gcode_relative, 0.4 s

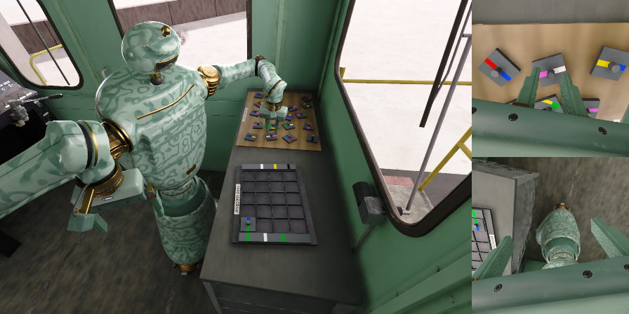R 363 -340 251, 0 1 -100, -64 -77 -1, 110. L 374 327 56, 1 -1 -100, -98 -19 -1, 30. Base. Camera 707 -410 662, -43 58 -69, 83 56 -5

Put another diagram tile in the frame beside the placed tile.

T2 G91 G1 X-2.6 Y4.5 Z-11.4
